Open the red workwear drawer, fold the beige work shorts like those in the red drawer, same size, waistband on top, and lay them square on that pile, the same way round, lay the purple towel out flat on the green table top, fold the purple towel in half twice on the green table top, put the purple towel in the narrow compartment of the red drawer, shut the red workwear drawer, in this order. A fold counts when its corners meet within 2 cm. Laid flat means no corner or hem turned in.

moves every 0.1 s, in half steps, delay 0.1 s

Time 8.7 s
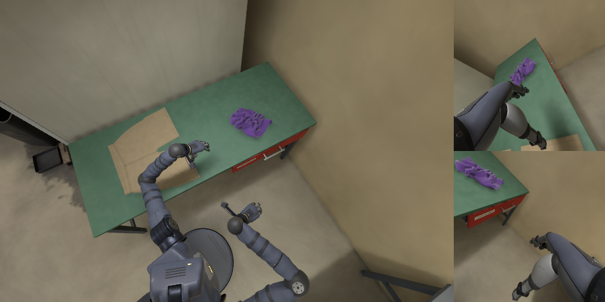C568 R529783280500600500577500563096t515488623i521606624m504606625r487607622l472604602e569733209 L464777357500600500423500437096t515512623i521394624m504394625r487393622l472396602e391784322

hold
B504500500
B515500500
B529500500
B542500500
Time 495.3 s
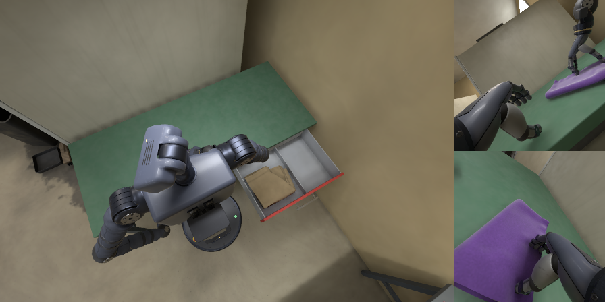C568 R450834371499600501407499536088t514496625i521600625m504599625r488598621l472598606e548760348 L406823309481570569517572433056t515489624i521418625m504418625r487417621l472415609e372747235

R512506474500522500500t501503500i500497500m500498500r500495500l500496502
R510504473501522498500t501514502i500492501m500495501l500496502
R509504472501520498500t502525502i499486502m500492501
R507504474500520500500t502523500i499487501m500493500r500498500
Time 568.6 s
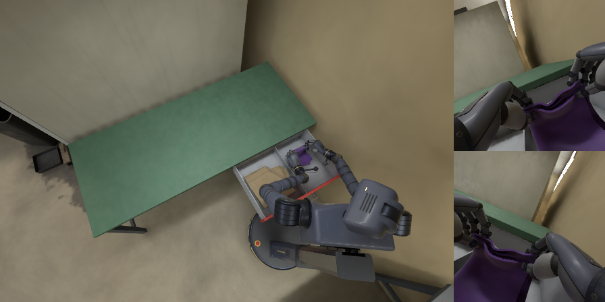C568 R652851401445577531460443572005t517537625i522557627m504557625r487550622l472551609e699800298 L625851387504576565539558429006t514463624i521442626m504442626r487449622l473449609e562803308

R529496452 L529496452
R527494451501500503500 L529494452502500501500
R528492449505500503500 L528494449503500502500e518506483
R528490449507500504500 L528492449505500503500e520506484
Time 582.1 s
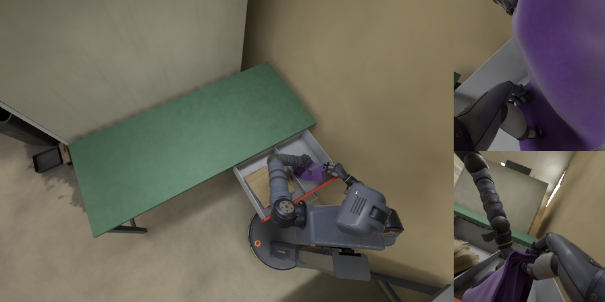C568 R671839359438567542466429562005t517537625i522557627m504557625r487550622l472551609e722809249 L651877378502600501415502448062t515492625i521415625m504415626r487415622l472412610e571778348

R500504504498498499500 L497506501
R498506506496498500500
R498508506494500498500 L498506503
R498510506495500497500 L497506505
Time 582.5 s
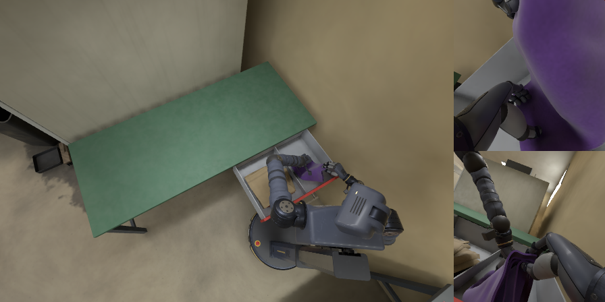C568 R671840359438568540465431563005t517537625i522557627m504557625r487550622l472551609e723809251 L651877378502600501415502448062t515491625i521415625m504415626r487414622l472412610e570778348

R500510507495500497500 L496506507
R500510507495500497500 L494506506m499498500
R497510508495500497500 L493506507t499501500
R497510508495500497500 L492508509
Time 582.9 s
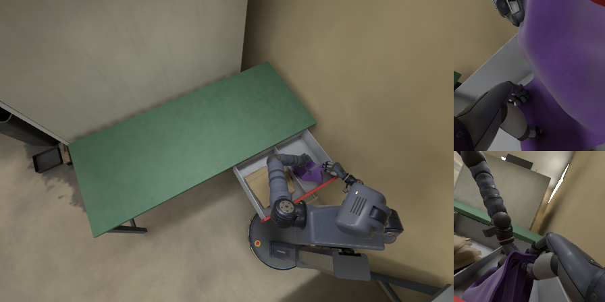C568 R671842361440571538464434566005t517537625i522557627m504557625r487550622l472551609e725808253 L650877379502600501415502448062t517491625i521414625m504414625r487414622l472412610e571778348

R498508506494500498500 L491506511t498501499m500498500
R498508506495500497500 L491506511e497506498
R498508506495500497500 L490506512t498502500
R498508506495500497500 L491506511t498502500m500499500
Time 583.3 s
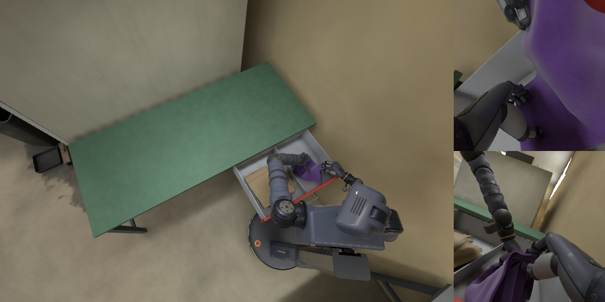C568 R670844362442573535462437568005t517537625i522557627m504557625r487550622l472551609e726807256 L649877381502600501415502448062t516491624i521414625m504414625r487414622l472412610e570778348

R498506506495500497500 L491506511
R498508506495500497500 L492506512i500501500e498506496
R500508504495500497500 L491506513e496508495
R500510504495500497500 L491506511e499504497
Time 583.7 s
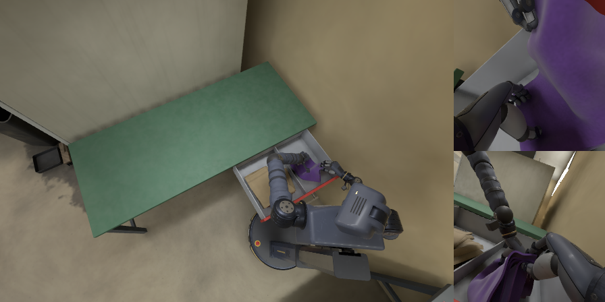C568 R670846363443576532461441570005t517537625i522557627m504557625r487550622l472551609e728806258 L648877384502600501415502448062t515492624i521415625m504414625r487414622l472412610e570778348

R498510506493500496500 L491506511i499500500
R498508506492500497500 L491506511
R498508506492500497500 L491506511
R500510504493500496500 L491506511e497506498
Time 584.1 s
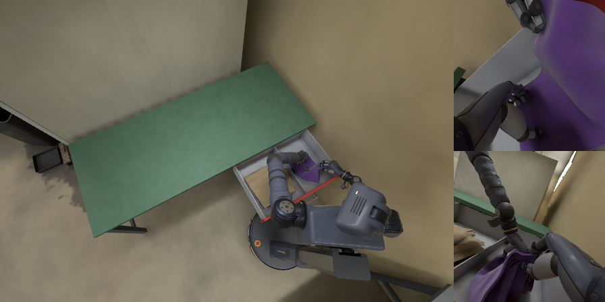C568 R670848364445578528460445573005t517537625i522557626m504557625r487550622l472551609e730805261 L647877386502600501415502448062t515492624i521415625m504414625r487414622l472412610e571777348

R498510506493500496500 L491506511t499502501m500499501e495508497
R497510505493500496500 L489506510e498504499
R498510506495500497500 L491506511e503500499
R500510504493500496500 L491506511e503500499
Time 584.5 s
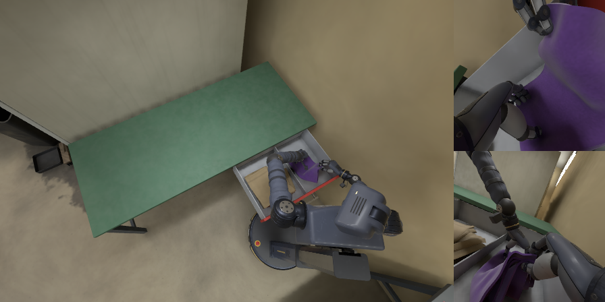C568 R669850364447581525458450576005t517537625i522557626m504557625r487550622l472551609e732803264 L646877388502600501415502448062t515492625i521415625m504415625r487414622l472412610e571777348

R500510504493500496500 L491506511
R501510506493500496500 L491508511t500499500i500502500m500501500r500506500l500505500
R500512504492500497500e510490518 L492506509t500493499i500505500m500503499l500507500
R500508504494500498500e509490515 L490506508t500487499i500508500m500504499e495508497
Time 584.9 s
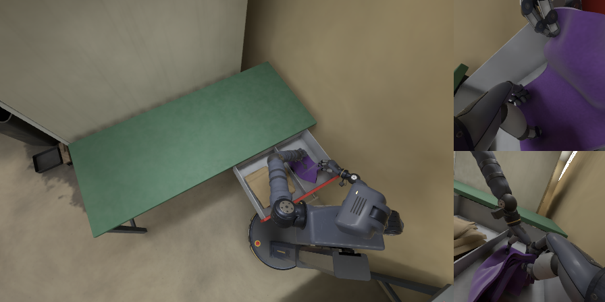C568 R669852365449584521457455578005t516537625i522557626m504557625r487550622l472551609e734801268 L645877390502600501415502447060t515491625i521416625m504416625r487418622l472416610e572776349

R501508503497500498500 L490506508t500488499m500504500r500504500l500503499e490514493
R499506502497500498500 Lt500493499i500506499m500504500r500505500l500505500e492514495
L496506502t500497500i500505500m500504501r500507500l500506500
Lt500499500m500504500r500506500l500506500
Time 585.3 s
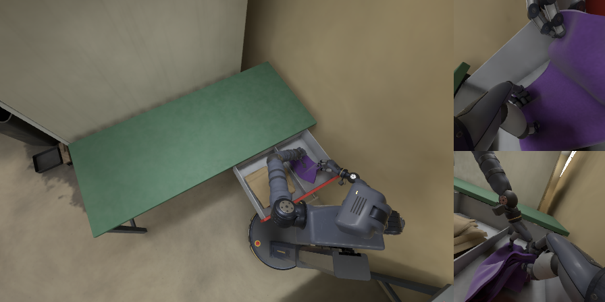C568 R669854366451585518456458579005t516537625i522557626m504557624r487550622l472551609e735800270 L643877392502600501415502447044t516481624i521423625m504421625r487423622l472422609e570778348

Lt499500500r500505500
L497506498i500503500m500502500l500503500
Lr500503500
L500500500500500500500i500502500
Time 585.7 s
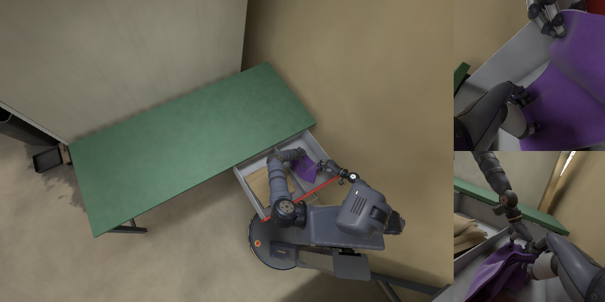C568 R669854366450585518456458579005t516537625i522557626m504557624r487550622l472551609e735800270 L643877392502600501415502447042t516482624i521425625m504425625r487429622l472428609e570778348

Lm500501501l500501500
hold
L498504499i500501500m500501500r500501500l500501500
L500500500i500502500r500502500
Ll500501500
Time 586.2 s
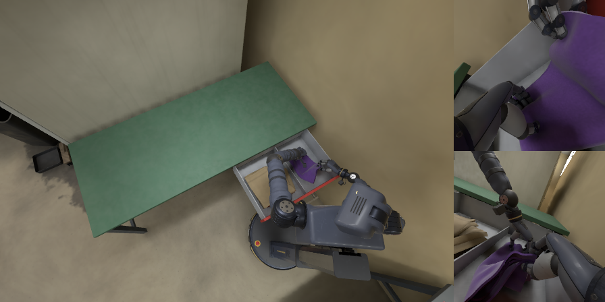C568 R669854366450585518456458579005t516537625i522557626m504557624r487550622l472551609e735800270 L644877392502600501415502447041t515482624i521426625m504426625r487431622l472429609e570777348

Lt500498500m500501500
hold
L500500500
Ll501501500
Lt500498500m500501500
Li500501500r500501500
hold
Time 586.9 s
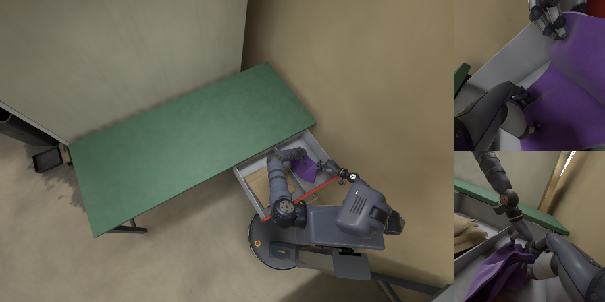C568 R669854366450585518456458579005t516537625i522557626m504557624r487550622l472551609e735800270 L644876392502600501415502447038t515481624i521428625m504428625r487432622l473431609e570777348

L498504499t500499500i501500500m500499500r500499500l500499500
R499502502498500499500 L495510497t500505500i500494500m500493500r500491500l499491501
R499504502497500498500 L495510497t500511500i500488500m500487500r500484500l500483500e493514493
R501506503495500497500 L496508500t500512500i500487500m500487500r500484500l500483499e493516493
R500508504495500497500 Lt500511500i500489499m500490500r500489499e494512494
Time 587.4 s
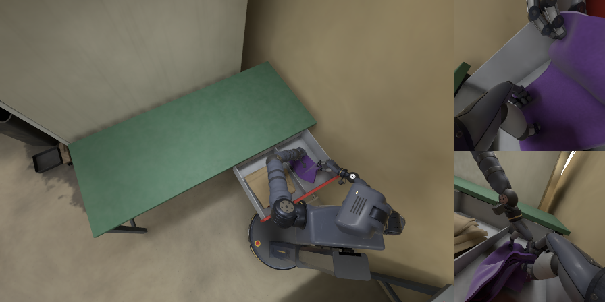C568 R669854366451586517456460580005t516537625i522557626m504557624r487550622l472551609e735800271 L643877392502600501415502447057t515489624i521417626m504416625r487418622l472414610e569779347

R498510503493500496500 L495506504t500508500i500492499m500493500
R498510503493500496500 L492506505t500507500i500494500e494512494
R500512504493498496500 L493506507t499507500i500495500m499496501r500499500e495514492
R498512506492500495500 L490506508e495512492
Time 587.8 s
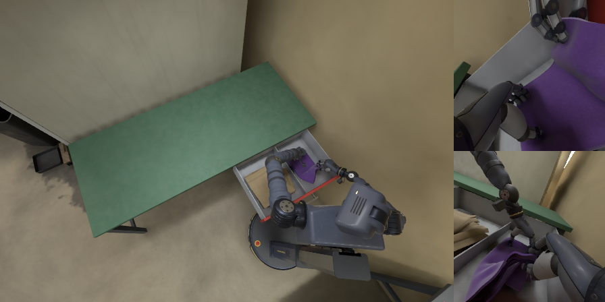C568 R669857366454588512455465582005t516537625i522556626m504557624r487550622l472551609e736799274 L643877393502600501415502447067t516493624i521411625m504412625r487413621l472411609e568781346

R498510503492500495500 L492506509i500498500e499508494
R500508504493500496500 L491506511i500499500e498508496
R498510503493500496500 L491506511t498505500m500499501e499508497
R498510506495500497500 L489506510e500508496
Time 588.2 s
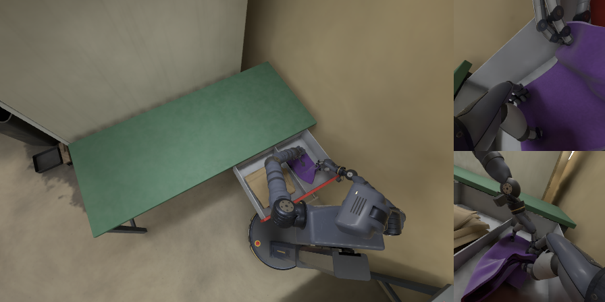C568 R669859367457590508454471584005t516536625i522556626m504557624r487550622l472551609e736798277 L642877395502600501415502448068t516494625i521411625m504412625r487412621l472411609e568782346

R498510503495500497500 L491506511i500500501e500508496
R498510503493500496500 L491506511t499500500i500502500m500499500r500505500l500504500e500508496
R498508503493500496500 L491506511t500491500i500505500m500502500e500508496
R498510503493500496500 L491506511t500483499i500509500m500504499l500503500e502508494
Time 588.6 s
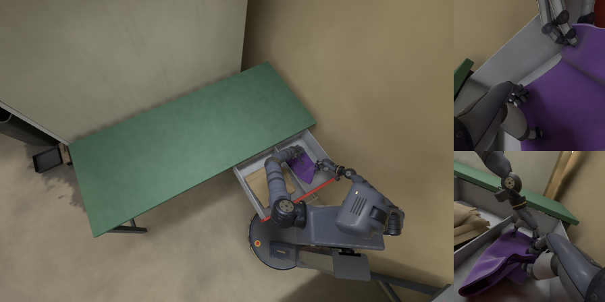C568 R669861367459591504453475585005t516536625i522556626m504556624r487550622l472551609e736798280 L640877397502600501415502447065t516493625i521413625m504413625r487416621l472414609e568783345

R498512503493500496500 L491506511t500481498i500510500m500505499r500502500l500502500e502510494
R500510504493500496500 L491506511t500488499i500508500m500505500r500505500l500505500e502510494
R500510504495500497500 L492506509t500495499i500507499m500506500r500508500l500508500e503508495
R498510503495500497500 L492506509t499501500i500504499m500503500r500506500l500505500e503508495
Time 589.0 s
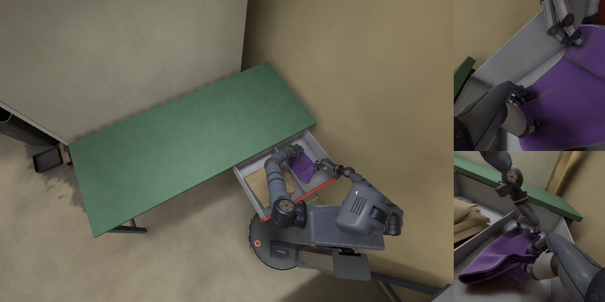C568 R668863368462592500452480586005t516536625i522556626m504556624r487550622l472551609e734799282 L639877399502600501415502447041t516477624i521421625m504420625r487422621l472420609e568784344

R496512502492500497500 L492506509t499507501i500498500m500497501r500498501l500497501e503508495
R498512503492500497500 L491504511t499515501i500491501m500491501r500489500l500489500e503508495
R500510504493500496500 L490504512t499517501i500489501m500490501r500487500l500488499e505508496
R498510503493500496500 L492506509t499514500i500491500m499491500e505508496
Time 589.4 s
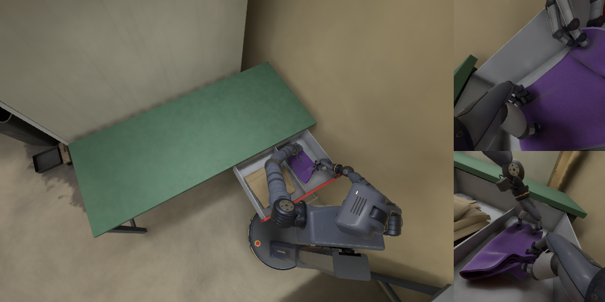C568 R668866368464593495452486587005t516536625i522556626m504556624r487550622l472551609e733799284 L637877402502600501415502448060t516489625i521414626m505414625r487414622l472411609e569785344

R498512503493500496500 L493506510t499510499i500494499m499494500
R498512503493500496500 L492506509t499508499
R499510502495500497500 L492506509
R499508502495500497500t502526489 L492506509m500497500
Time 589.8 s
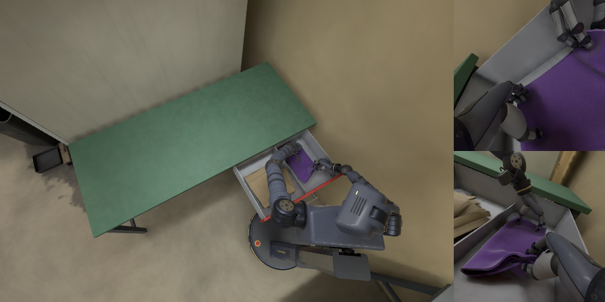C568 R668868368466594491452491587005t516536625i522556626m504556624r487550622l472551609e732800286 L637877403502600501415502447070t516495624i521410625m504411625r487410622l472408608e570786343

R499506502 L493506507t499506500i499498500
R499504502 L493506507
R499504502498500499500 Lt498506500
Lm499497501
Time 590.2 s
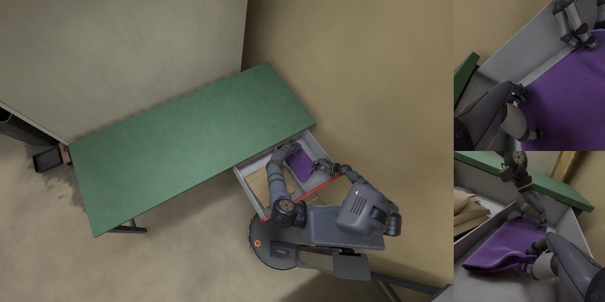C568 R668869368467594490452493587005t516536625i522556626m504556624r487550622l472551609e731800287 L636877405502600501415502447071t516496625i520410625m504411625r487410622l472408608e571787343

Li500499500
Lt499503499i500501500m500499500r500502500l500502501
Lt500494500i500505500m500502500r500506500l500506501
Lt500486500i500508501m500505500
Lt500484500i500509500m500505500r500505500l500504500
